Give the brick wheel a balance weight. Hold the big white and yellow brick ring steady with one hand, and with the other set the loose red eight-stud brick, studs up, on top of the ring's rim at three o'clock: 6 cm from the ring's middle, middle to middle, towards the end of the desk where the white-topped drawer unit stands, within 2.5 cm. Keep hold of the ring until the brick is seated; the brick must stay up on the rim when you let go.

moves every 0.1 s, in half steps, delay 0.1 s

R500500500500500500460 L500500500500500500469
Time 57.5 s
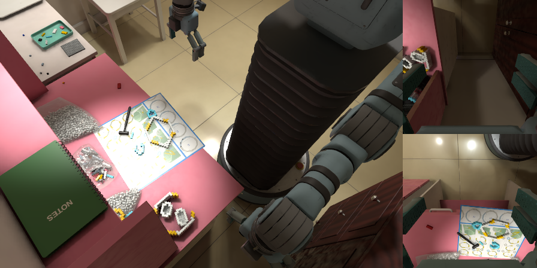C562 R490663420500600500568500427120e508605477 L532655263500600500568500427120e576603304

R496504495500504500460 L497500508503496501500
R491512489498512501460 L492500518507490501500
R481522475496524502460 L486500534515482500500
R476532462496534500460 L481498549522476500500
R471536451496538500460 L478498557523472499500
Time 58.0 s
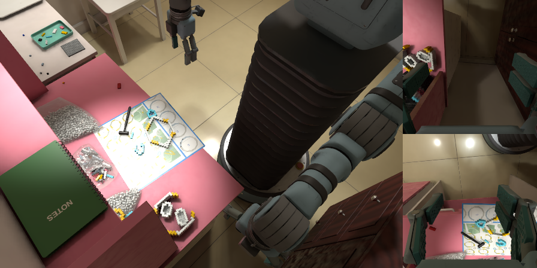C562 R486668414501600497553497415053e512619470 L529654271499599511578508438090e574601305

R471536445496538502470 L478500557524470501500
R471536441498540501500 L476500557526470500500
R473536440498540501500 L476500557526470500500
R473534440500540500500 L475498556526470500500
R473534440501540502500 L475498556526472500500
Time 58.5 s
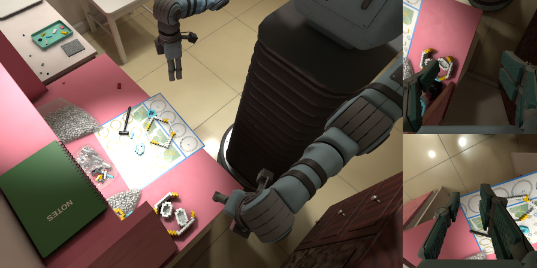C562 R479677401501600496524496403030e516636447 L523655284494595529591517461089e572600306

R470536437501540502500 L474498556526472500500
R470536437503540501500 L474498556528470499500
R470534437503540503500 L473498555528470499500
R471534436503540503500 L472500553527470497500
R473532440503538503500 L473500550525472498500
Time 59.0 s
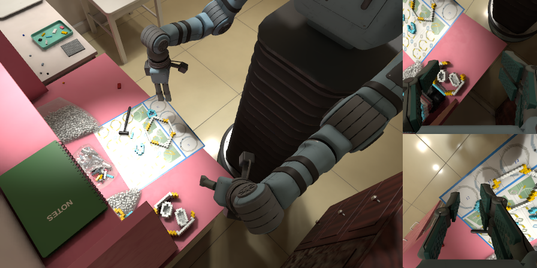C562 R471687383502600499485500401030e516638423 L515654300485586549598521494089e571602309

R476528447502532504500 L475500543523476499500
R482522456502526504500 L479498537520482500500
R487514469500520504500 L487498525513486499500
R492508482500512504500 L493500514506492500500
hold
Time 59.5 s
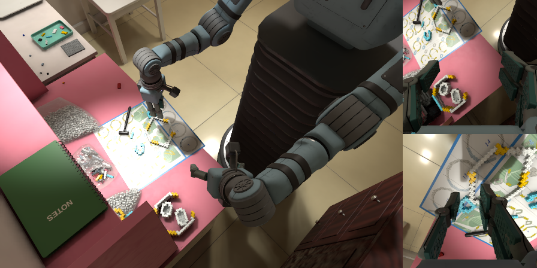C562 R467692374501600501468501405030e514635411 L511654307478580556598520509089e571605311

R499500498 L501500502503500501500
hold
hold
R500502500
R500512500
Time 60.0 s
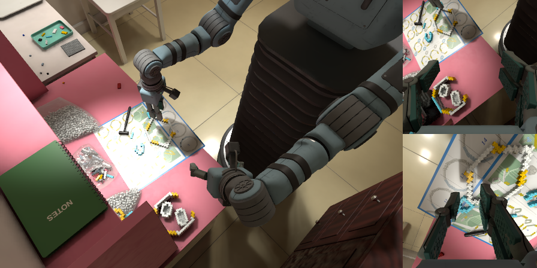C562 R467692374500600500467500405030e515635411 L511654307478579557597520509089e571605310

R502524499498502501500
R503534501
R503538501
R502536499
R502528499
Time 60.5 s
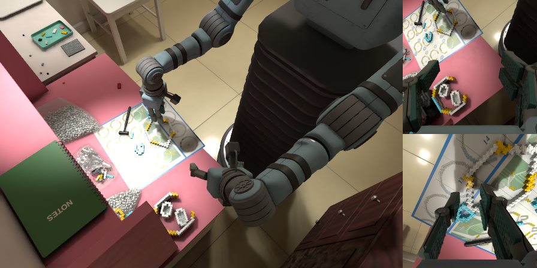C562 R468701374500600500467500406030e515635410 L511654307478579557597520509089e571605310

R500520500
R500514500
hold
hold
R501500502500500500478
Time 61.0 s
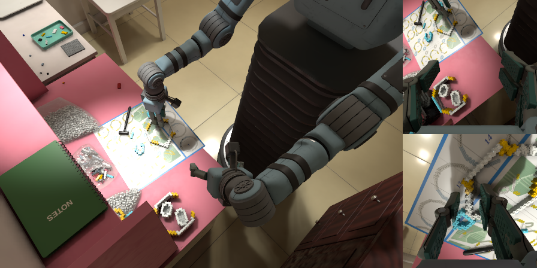C562 R468704374500600500467500406030e515635409 L511654307478579557597520509089e571605310

hold
hold
hold
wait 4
R504494494
R510490487
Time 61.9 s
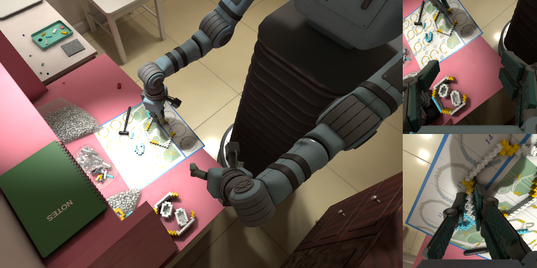C562 R468704374500600500467500406013e515635409 L511654307478579557597520509089e571605310

R519492479
R525496472
R525500472
R521502478
R514506486499500498500
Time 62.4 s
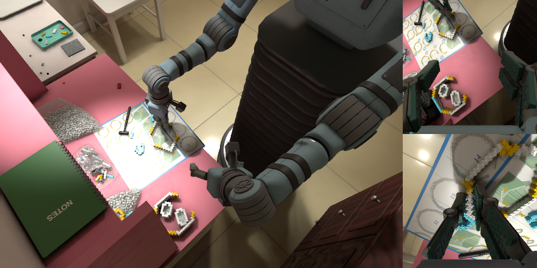C562 R473703368500600500467500406013e519636406 L511654307478579557597520509089e571605310

R508508492499500498517
R503504497
hold
hold
hold
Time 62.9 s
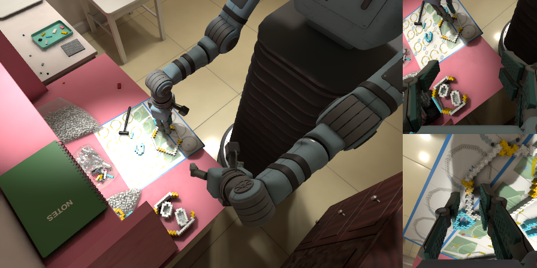C562 R474704366500600500467500406030e519636405 L511654307478579557597520509089e571605310

R500500500
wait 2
R500484500 L494498507504496500500
R497470503500502500500 L489498515508490499500
R480462515499510498500 L483498527513486499500
R460460529496520495500 L479500533516482498500
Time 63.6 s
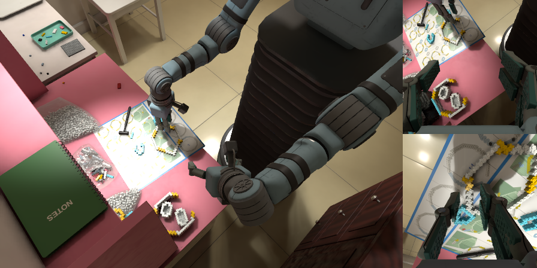C562 R473699368500600499464499407030e519636406 L509654310475576560597519516089e571606311

R444452543493530494500 L476500536519480499500
R433444552492536492500 L474500537519480499500
R430438555492538492500 L474500537519480499500
R431434557492538492500 L475500534519480499500
R435436557493538494500 L475498534521480498500
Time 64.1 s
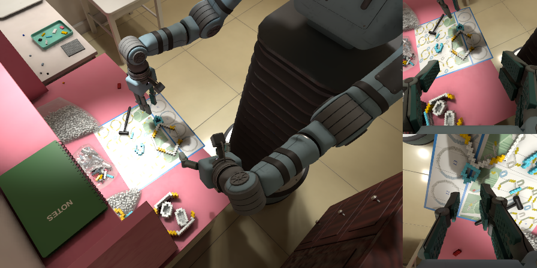C562 R456684380505599491437496422030e504629417 L502654319465566566592512536089e572610315

R437436556493538494500 L475498534521480498500
R437434556491538495500 L475500534519480499500
R439434556491538495500 L476500531519480499500
R438432558492538497500 L475498534521480498500
R440432559490538498500 L475498534521480498500
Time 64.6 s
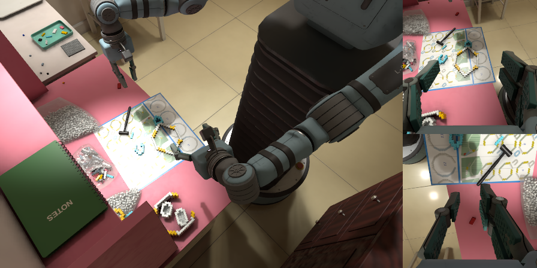C562 R438665397505598481413495451030e492616428 L495654329454554570584500555089e572615320

R444434558490538498500 L475500534519480499500
R446434557490538498500 L476498531519480499500
R452440552491534499500 L477498529519482499500
R461448547493530499500 L482500525517484499500
R471462534496522500500 L486500519511488500500
